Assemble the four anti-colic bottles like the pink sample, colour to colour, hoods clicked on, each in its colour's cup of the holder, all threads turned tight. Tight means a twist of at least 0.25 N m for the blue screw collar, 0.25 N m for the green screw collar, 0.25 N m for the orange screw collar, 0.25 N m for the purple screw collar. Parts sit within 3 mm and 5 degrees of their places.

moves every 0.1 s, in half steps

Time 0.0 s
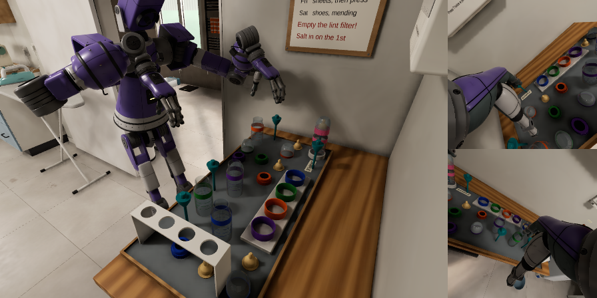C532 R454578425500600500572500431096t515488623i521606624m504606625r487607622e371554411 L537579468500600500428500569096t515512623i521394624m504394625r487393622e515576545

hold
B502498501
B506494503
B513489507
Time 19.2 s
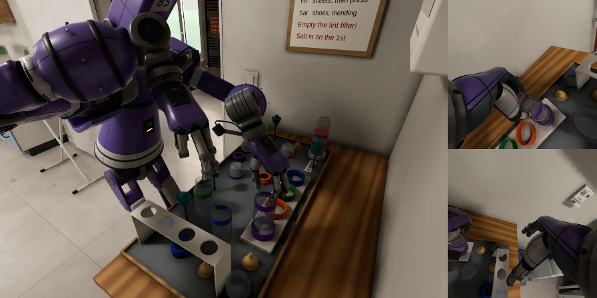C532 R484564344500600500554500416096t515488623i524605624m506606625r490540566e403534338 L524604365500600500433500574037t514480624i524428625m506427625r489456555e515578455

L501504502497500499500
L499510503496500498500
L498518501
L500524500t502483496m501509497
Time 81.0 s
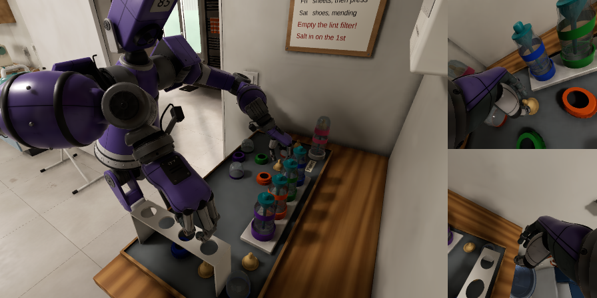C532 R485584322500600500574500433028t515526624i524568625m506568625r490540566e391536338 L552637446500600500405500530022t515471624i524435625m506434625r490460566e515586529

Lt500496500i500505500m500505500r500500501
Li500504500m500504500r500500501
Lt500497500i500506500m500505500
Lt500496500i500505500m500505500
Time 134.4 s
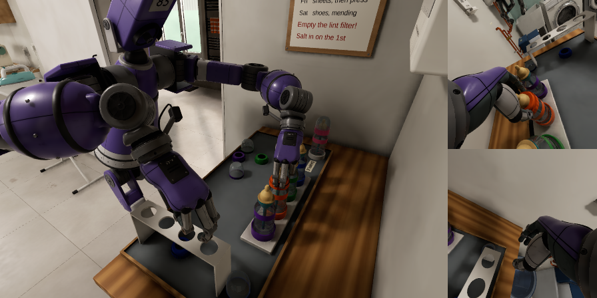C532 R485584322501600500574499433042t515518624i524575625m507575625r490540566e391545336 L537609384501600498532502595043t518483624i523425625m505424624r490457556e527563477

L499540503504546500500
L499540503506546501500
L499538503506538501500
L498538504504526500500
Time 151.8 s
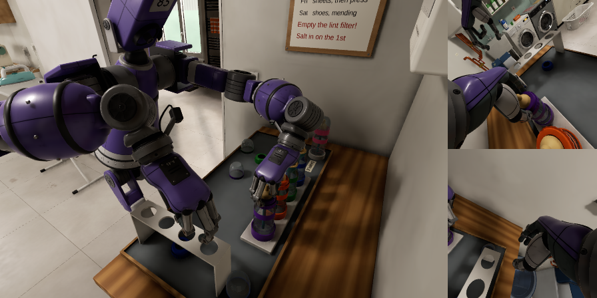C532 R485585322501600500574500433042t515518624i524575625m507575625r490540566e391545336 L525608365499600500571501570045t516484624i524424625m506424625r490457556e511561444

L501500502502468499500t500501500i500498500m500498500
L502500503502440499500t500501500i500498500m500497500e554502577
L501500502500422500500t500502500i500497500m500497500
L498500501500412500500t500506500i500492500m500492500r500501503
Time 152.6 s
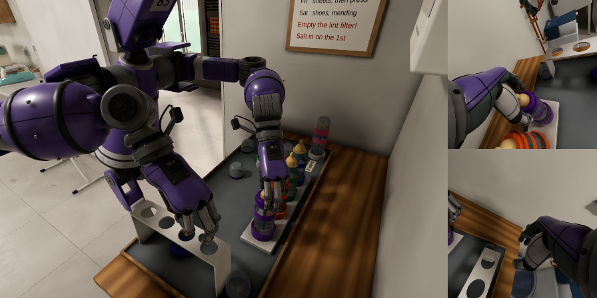C532 R485585322501600500574500433042t515518624i524575625m507575625r490540566e391545336 L525608365500600501481499598062t515491624i524415625m506413625r490460562e523555464

L499500498500406500500r500500504
L501498497500404500500m500501500
L499500498500400500500
L502500499500400500500e459490432
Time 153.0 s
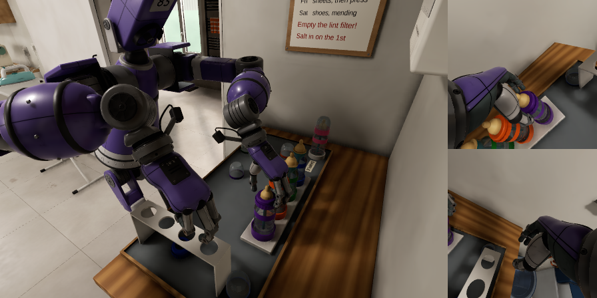C532 R485585322501600500574500433042t515518624i524575625m507575625r490540566e391545336 L525608365499600500423499564062t515492624i524415625m506415625r490460566e519553456

L502500499502400499500
L502498499502400499500t500499500i500501500m500501500e439516420
L497502499502398499500
L498504501502400499500t500492500i499503500m500503500r500500499
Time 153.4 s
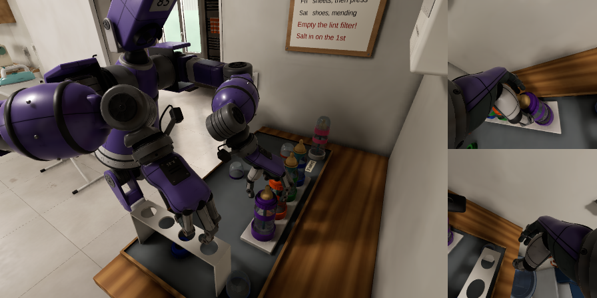C532 R485585322500600500574500433042t515518624i524575625m507575625r490540566e391545336 L525608365500600500400500499061t515491624i524416625m506415625r490460566e508555440

L496502500502416499500t500497500m500503500r500500501
L497502502501440502500t500495500i499503500r500500499
L497502502501466502500t500501500i500501500r500500501
L499500503t500496500i500505500m500505500
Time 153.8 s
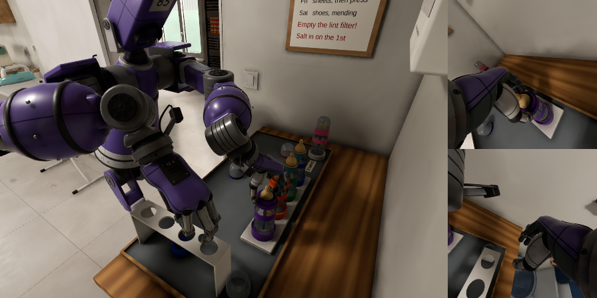C532 R485585322501600500574500433042t515518624i524575625m507575625r490540566e391545336 L525608365499600500411499455053t515486624i523418625m506418625r490460566e494557429

Lt500496500m500505500
L500500500i500505500m500505500
L499500498500500500500t500501500i500505500m500505500
Lt500494499i500503499m500503499r500500499
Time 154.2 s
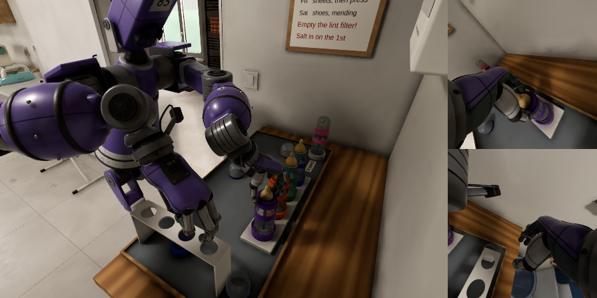C532 R485585322501600500574500433042t515518624i524575625m507575625r490540566e391545336 L525608365499600500411500454047t515485624i523423626m506423626r490460567e493557428

Lt501485498i500506499m500506498r500500497
L500502500t501476495i499508498m500508497
Li499509499r500500497
Li499511499m500512497r500500497
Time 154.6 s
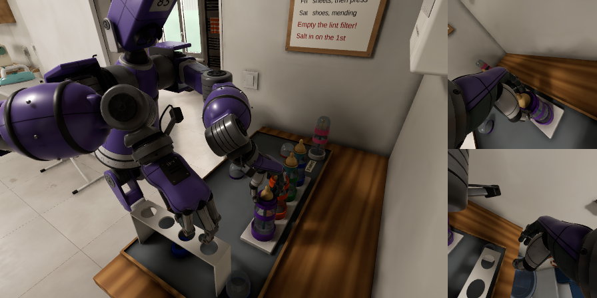C532 R485585322501600500574500433042t515518624i524575625m507575625r490540566e391545336 L525608365499600500411500454044t515482624i523423625m506423625r490460564e493557428

Lt502479496r500500497
Li499512498r500500497
Lr500500497
L502504499500518500500
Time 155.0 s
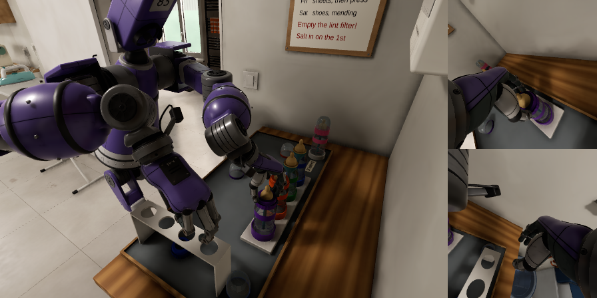C532 R485585322501600500574500433042t515518624i524575625m507575625r490540566e391545336 L525608365499600500411500454044t515482624i524423625m506423625r490460560e493557428

L502506499500544500500r500499497
L500508500500570500500
L500508500498586501500e583492575
L500508500499596503500t503478496r500499499e578488581
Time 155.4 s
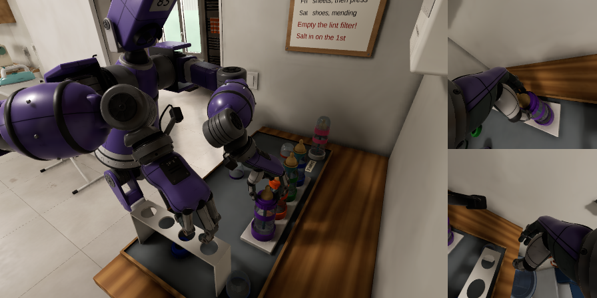C532 R485585322501600500574500433042t515518624i524575625m507575625r490540566e391545336 L525608365501600500400501496044t515483624i523424625m506423625r490459557e507557439

L498508501499600503500e569494579
L498508501501602502500e561502580
L498508501501600502500r500499499e549508573
L497508499499600503500e539510568
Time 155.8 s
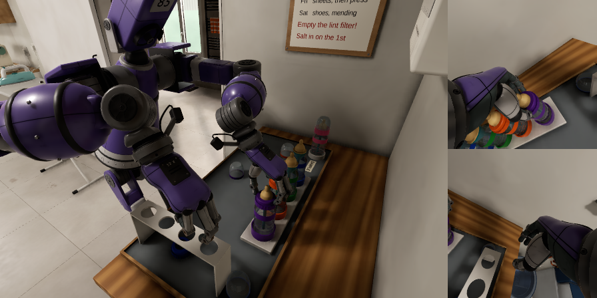C532 R485585322501600500574500433042t515518624i524575625m507575625r490540566e391546336 L525608365501600501421500561044t516483624i523424625m506423625r490458556e519556455

L497508499499600503500
L498508501499598503500
L499508503501594502500
L499508503501592502500
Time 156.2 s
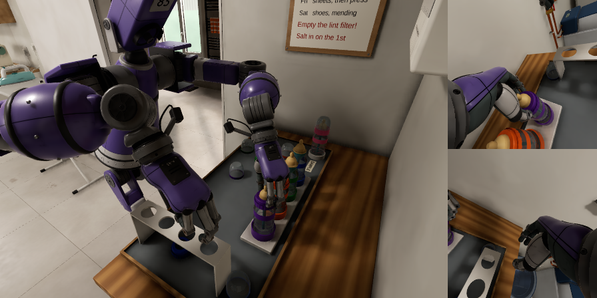C532 R485585322501600500574500433042t515518624i524575625m507575625r490540566e391545336 L525608365501600500478500597044t516483624i523424625m506423625r490457556e523559463

L500508500501590502500
L500508500501592502500
L500508500501590502500
L498508501501588502500
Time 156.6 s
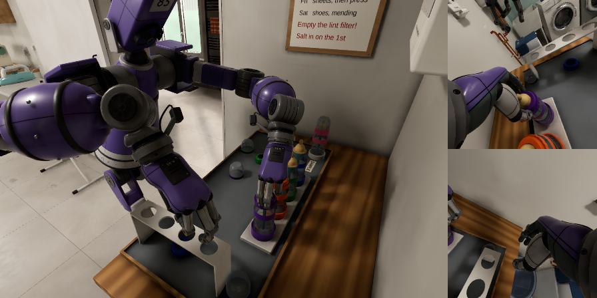C532 R485585322501600500574500433042t515518624i524575625m507575625r490540566e391545336 L525608365501600500540500592044t516483624i523424625m506423625r490457556e520564457

L498508501501570502500
L499506503501550502500t500484497i499508499m500508498
L499504503503526501500t500495500i500502500m500502500e470480460
L499500503502504499500t500501500i500499500m500499500
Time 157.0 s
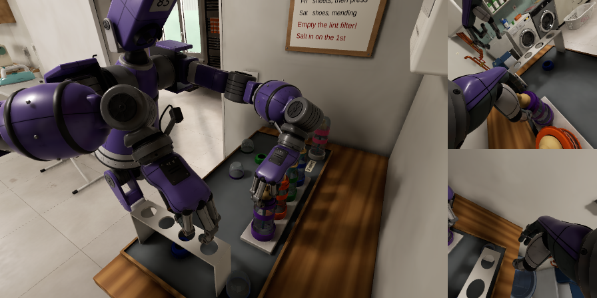C532 R485585322501600500574500433042t515518624i524575625m507575625r490540566e391545336 L525608365499600500570501571045t516483624i523423625m506423625r490457556e511562444

L501500502502474499500t501501500i500499500m500498500
L501502502500446500500t501502500i500498500m500497500
L501502502500424500500t501502500i500498500m500497500e553494583
L498500501500412500500t500507500i500494500m500494500r500501502
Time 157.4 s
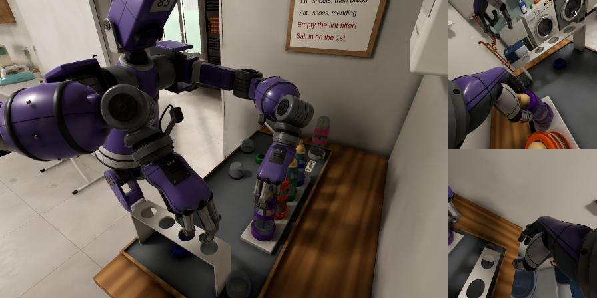C532 R485585322501600500574500433042t515518624i524575625m507575625r490540566e391545336 L525609365500600501543499590050t516486625i524421625m506420625r490457556e519562456

L498500501500412500500i500492500m500493500r500501505
L497500499498414501500i500495500m500496500r500501505
L497500499498414501500i500499500r500501505e505474511
L497500499498412501500t499500500r500501505e497490495
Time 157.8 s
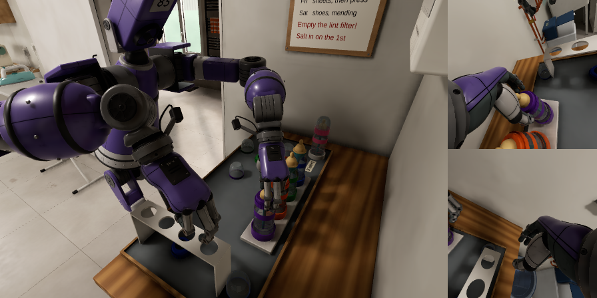C532 R485585322501600500574500433042t515518624i524575625m507575625r490540566e391545336 L525609365500600501483499598062t516492625i524414625m506415625r490458561e523555464

L499498498500408500500r500501505
L501500497500404500500
L501500497500402500500
L501500497500400500500
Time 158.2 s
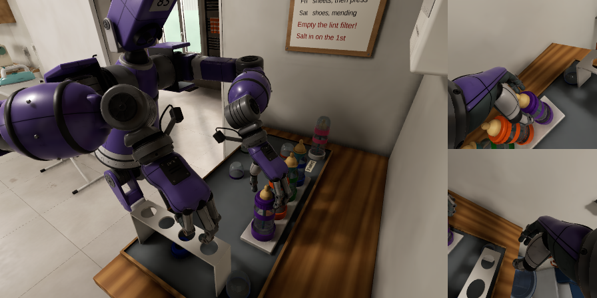C532 R485585322501600500574500433042t515518624i524575625m507575625r490540566e391545336 L525609365499600500425499566061t515491625i524415625m506415625r490459566e520553456

L500498500502400499500e452494424
L500500500502398499500e441512419
L500500500502400499500t500495500i500505500m500505500
L499500498502400499500i500503500m500503500
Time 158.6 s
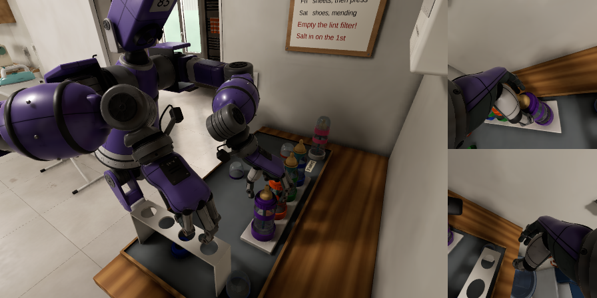C532 R485584322501600500574500433042t515518624i524575625m507575625r490540566e391545336 L525608365500600500400500502059t515491625i524416625m506416625r490459566e509555441

L498502501502414499500t500499500i500501500m500502500
L497502502500434500500t500498500i500501500m500502500
L497502502501462502500t501492499i500505499m500505499r500500498
L498502501501484502500t500496500i500505500m500505500r500501500
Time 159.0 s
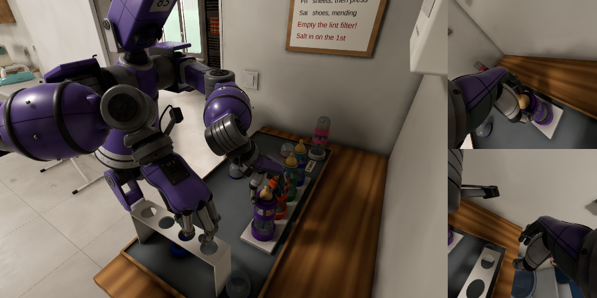C532 R485585322501600500574500433042t515518624i524575625m507575625r490540566e391545336 L525608365500600500410500455051t515486624i524419625m506420625r490459565e494557429

L498502501502496499500t500496500i500505500m500505500r500500501
Li500501500m500501500
Lt501488498i500504499m500503499r500500499
Lt502480496i499507499m500507498r500500497
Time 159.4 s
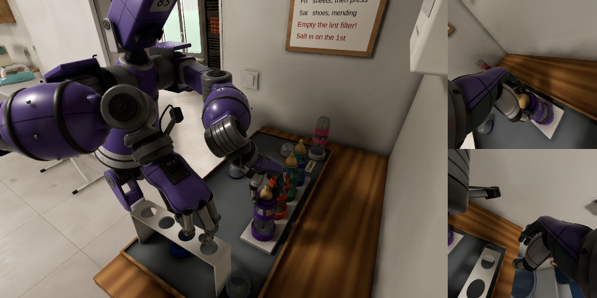C532 R485585322501600500574500433042t515518624i524575625m507575625r490540566e391545336 L524608365500600500411500454046t515484624i524422625m506422625r490460566e493557428

Lt502478496i499509499m500509498
Lt501479496i499511499m500512497r500500497
L500500500m500513497r500500497
hold
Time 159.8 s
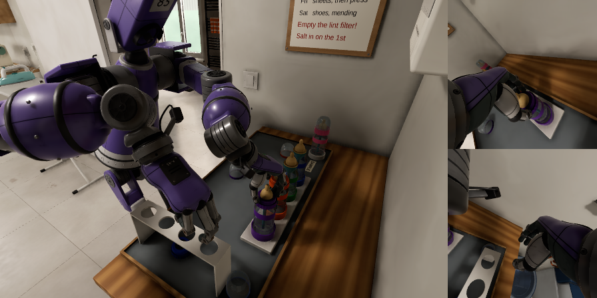C532 R485585322501600500574500433042t515518624i524575625m507575625r490540566e391545336 L524608365500600501411500454044t515482624i524423625m506421625r490460562e493558428

Lr500500497
L502504499498514501500t503469491i498516497m500518495
L502510499498536501500t504462488i498519496m500521494r500499497
L501514502499562503500t504461486i498520495m500522493
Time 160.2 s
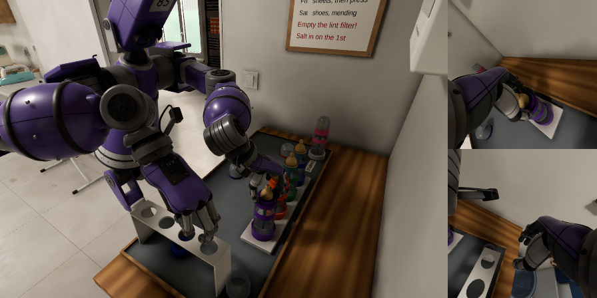C532 R485585322501600500574500433042t515518624i524575625m507575625r490540566e391545336 L525608365501600500407501464043t515481624i524424625m506422625r490459559e498558431

L501520502501580502500r500499498
L500524500499592503500t504461486r500499498
L498528501500596504500
L501530502500598504500
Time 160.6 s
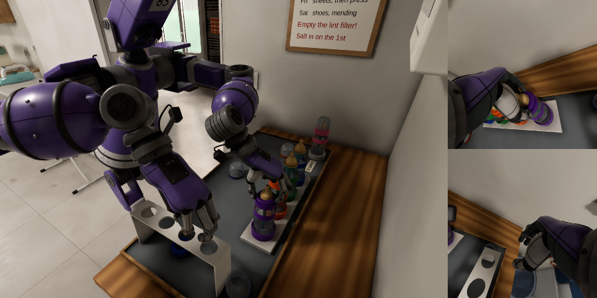C532 R485585322501600500574500433042t515518624i524575625m507575625r490540566e391545336 L525609365501600500403501525043t515482624i525425625m506422625r490458556e513558446

L501530502502596503500
L499532503502598503500
L499534503503594505500
L502534503503584505500
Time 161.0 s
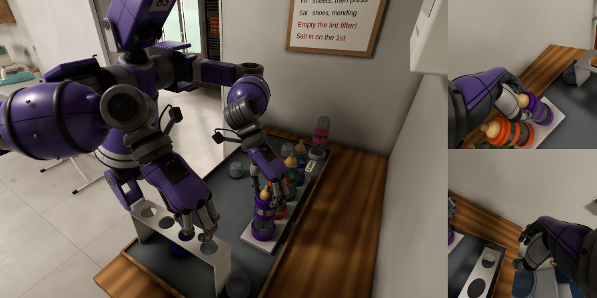C532 R485585322501600500574500433042t515518624i524575625m507575625r490540566e391545336 L524609365501600499440501580043t515482624i525425625m506422625r490458556e521560460

L502534503504566502500
L502536503504552502500
L502536503504546502500
L502536503504546502500
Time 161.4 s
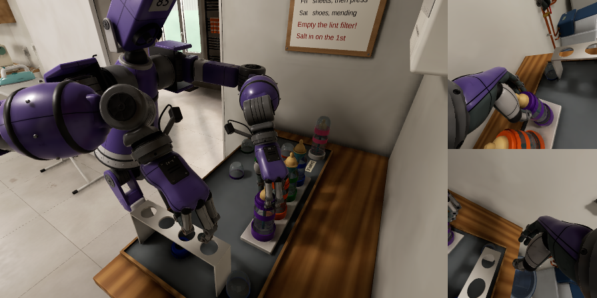C532 R485585322501600500574500433042t515518624i524575625m507575625r490540566e391545336 L524609365501600498477502597043t515482624i525425625m506423625r490458556e523562464

L501538502504544502500
L501538502506544501500
L501538502506544501500
L499538503506546501500
